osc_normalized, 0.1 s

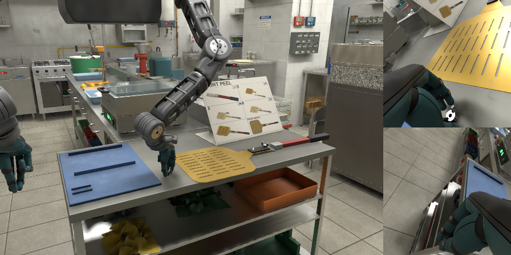R 321 -386 135, 18 -3 -98, -93 31 -18, 0, tips 15 42 125, 24 51 126, 7 51 125, -10 41 61. L 229 75 19, -1 1 -100, 68 -73 -1, 28, tips 15 -25 124, 24 -68 126, 7 -68 125, -10 -40 66. Base. Camera 1094 -365 484, -81 51 -30, 53 85 -1

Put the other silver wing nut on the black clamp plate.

[0.000, 0.000, 0.000, 0.000, 0.000, 0.000, 1.00, 0.000, 0.000, 0.000, 0.000, 0.000, 0.000, 0.000, 0.000, 0.000, 0.000, 0.000, 0.000, 0.000, 0.001, -0.006, 0.000, 0.000, 0.000, 0.40, 0.000, 0.000, 0.000, 0.000, 0.000, 0.000, 0.000, 0.000, 0.000, 0.000, 0.000, 0.000, 0.000, 0.000, 0.000]
